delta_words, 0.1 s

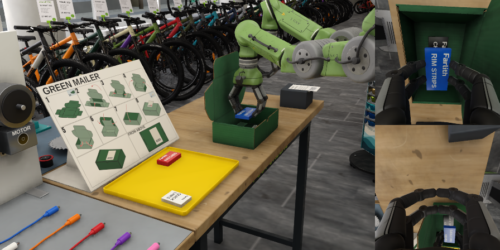R 279 349 1502, -9 99 5, 84 10 -53, 0, tips 18 -8 130, 18 5 130, -18 7 130, -18 -6 130. L 189 413 1285, 0 100 -1, -86 1 50, 44, tips 19 30 146, 18 -30 146, -18 -30 146, -18 30 146. Base. Camera 1341, -1 34 94, 100 4 0

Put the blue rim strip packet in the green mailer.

R left 1 open 1t500501499i500497498m500498499r500502499 L left 2 down 41 away 1 tipaway 0 close 15t500490497i500516496m500515496r500485496 B500500500
